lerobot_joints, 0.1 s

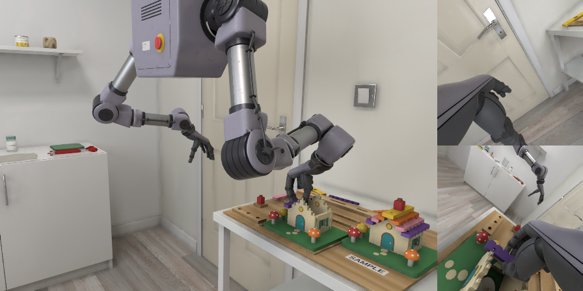R joints -19 22 123 58 -91 -75, 270 -235 888, 1 3 -100, -1 100 3, 17, tips 15 31 124, 22 63 125, 5 63 126, -12 43 55, -28 40 51. L joints -32 33 119 15 -48 21, 329 387 892, 0 1 -100, -100 0 0, 96, tips 15 12 123, 26 -105 124, 5 -106 125, -16 -106 122, -40 -102 103. Torso joints 575. Base. Camera -497 -866 1237, 58 79 -18, 81 -59 1
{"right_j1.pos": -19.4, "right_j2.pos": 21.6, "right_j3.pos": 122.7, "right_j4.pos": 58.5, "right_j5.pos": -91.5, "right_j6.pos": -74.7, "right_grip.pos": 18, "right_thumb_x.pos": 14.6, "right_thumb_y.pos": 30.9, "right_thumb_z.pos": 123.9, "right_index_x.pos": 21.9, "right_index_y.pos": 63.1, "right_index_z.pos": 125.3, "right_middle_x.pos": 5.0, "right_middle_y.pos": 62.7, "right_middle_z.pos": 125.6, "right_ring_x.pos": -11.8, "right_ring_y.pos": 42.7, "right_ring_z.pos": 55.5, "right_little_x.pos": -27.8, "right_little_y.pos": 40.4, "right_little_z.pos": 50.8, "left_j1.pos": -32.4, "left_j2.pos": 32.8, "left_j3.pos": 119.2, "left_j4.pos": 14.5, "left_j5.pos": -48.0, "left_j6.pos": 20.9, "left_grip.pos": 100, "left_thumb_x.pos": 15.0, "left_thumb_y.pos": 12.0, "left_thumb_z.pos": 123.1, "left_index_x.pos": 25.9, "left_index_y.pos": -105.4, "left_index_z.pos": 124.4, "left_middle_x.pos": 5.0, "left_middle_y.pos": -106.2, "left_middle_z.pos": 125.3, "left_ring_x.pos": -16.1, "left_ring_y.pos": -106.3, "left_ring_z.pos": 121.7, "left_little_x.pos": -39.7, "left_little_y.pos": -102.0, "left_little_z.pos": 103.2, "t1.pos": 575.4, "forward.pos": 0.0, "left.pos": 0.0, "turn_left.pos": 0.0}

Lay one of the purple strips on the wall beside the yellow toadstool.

{"right_j1.pos": -19.5, "right_j2.pos": 21.7, "right_j3.pos": 122.8, "right_j4.pos": 58.5, "right_j5.pos": -91.5, "right_j6.pos": -74.6, "right_grip.pos": 15, "right_thumb_x.pos": 14.6, "right_thumb_y.pos": 31.4, "right_thumb_z.pos": 123.9, "right_index_x.pos": 21.9, "right_index_y.pos": 63.1, "right_index_z.pos": 125.3, "right_middle_x.pos": 5.0, "right_middle_y.pos": 62.7, "right_middle_z.pos": 125.6, "right_ring_x.pos": -11.7, "right_ring_y.pos": 42.7, "right_ring_z.pos": 55.4, "right_little_x.pos": -27.6, "right_little_y.pos": 40.5, "right_little_z.pos": 50.7, "left_j1.pos": -32.4, "left_j2.pos": 32.8, "left_j3.pos": 119.2, "left_j4.pos": 14.6, "left_j5.pos": -48.0, "left_j6.pos": 20.9, "left_grip.pos": 100, "left_thumb_x.pos": 15.0, "left_thumb_y.pos": 12.0, "left_thumb_z.pos": 123.1, "left_index_x.pos": 25.9, "left_index_y.pos": -105.4, "left_index_z.pos": 124.4, "left_middle_x.pos": 5.0, "left_middle_y.pos": -106.2, "left_middle_z.pos": 125.3, "left_ring_x.pos": -16.1, "left_ring_y.pos": -106.3, "left_ring_z.pos": 121.7, "left_little_x.pos": -39.7, "left_little_y.pos": -102.0, "left_little_z.pos": 103.2, "t1.pos": 575.4, "forward.pos": -0.1, "left.pos": 0.0, "turn_left.pos": 0.0}
